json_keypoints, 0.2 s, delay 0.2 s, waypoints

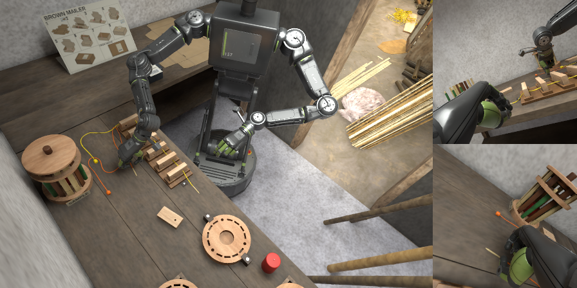R 624 -330 26, 1 1 -100, 70 -72 0, 6, tips 18 32 106, 18 62 107, 6 43 74, -10 40 66, -22 39 59. L 499 4 77, 40 -49 -77, -76 29 -58, 0, tips 16 -41 124, 24 -50 125, 6 -50 125, -10 -41 60, -22 -40 55. Base. Camera 1202 59 1001, -63 -6 -77, -20 97 9
{"right": {"points": [622.3, -330.5, 146.4, 614.6, -320.4, 26.3, 632.5, -338.8, 26.4], "thumb": [17.8, 31.8, 106.1], "index": [18.1, 61.6, 107.2], "middle": [6.1, 43.2, 74.2], "ring": [-10.1, 40.1, 66.2], "little": [-21.5, 39.0, 59.5]}, "left": {"points": [450.7, 62.9, 169.7, 491.4, 7.3, 70.9, 506.7, 1.6, 82.4], "thumb": [15.5, -41.5, 123.6], "index": [23.6, -50.3, 125.4], "middle": [5.9, -49.6, 124.6], "ring": [-9.6, -41.2, 60.2], "little": [-21.6, -40.1, 54.5]}, "base": [0.0, 0.0, 0.000]}

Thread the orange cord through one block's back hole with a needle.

{"right": {"points": [622.6, -328.7, 146.4, 615.1, -318.7, 26.4, 632.9, -337.0, 26.5], "thumb": [18.1, 31.0, 106.1], "index": [18.0, 61.1, 107.1], "middle": [6.0, 43.3, 74.4], "ring": [-10.2, 40.2, 66.4], "little": [-21.6, 39.0, 60.0]}, "left": {"points": [451.8, 64.0, 170.3, 491.6, 8.0, 71.4, 507.0, 2.4, 82.9], "thumb": [15.9, -43.5, 122.5], "index": [23.3, -48.6, 124.8], "middle": [6.6, -48.5, 124.9], "little": [-21.0, -39.9, 53.6]}, "base": [-0.1, 0.0, 0.000]}
